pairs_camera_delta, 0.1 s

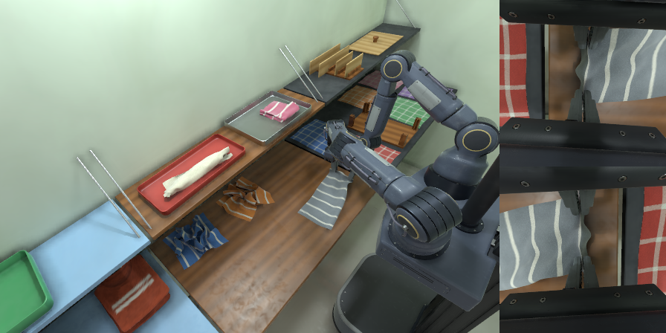R 478 52 1314, -10 70 71, 68 -47 56, 4. L 417 13 1362, 15 84 52, -71 46 -54, 2. Base. Camera 1013, -10 -72 -69

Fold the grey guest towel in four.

R: position x=+2 y=+1 z=+6 rotation rx=-1.1 ry=-0.8 rz=+1.0 grip=-1 | L: position x=+1 y=+3 z=+6 rotation rx=-0.7 ry=-0.6 rz=+1.1 grip=-1 | base forward=+0 left=+0 turn_left=+0.0
